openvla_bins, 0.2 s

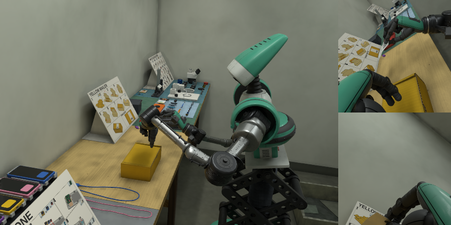R -50 34 1632, -98 5 21, -9 -98 -19, 0, tips 15 40 124, 24 50 126, 7 53 125, -10 43 56, -22 42 51. L -76 128 1390, -7 87 49, 4 49 -87, 28, tips 15 -25 125, 24 -68 125, 6 -69 125, -10 -41 66, -21 -39 59. Base. Camera 1540, 6 -94 -33

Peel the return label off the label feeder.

128 128 128 128 128 128 0 128 128 128 128 128 128 128 128 128 128 128 128 128 128 128 128 128 128 128 128 128 73 128 128 128 128 128 128 128 128 128 128 128 128 128 128 128 121 164 128
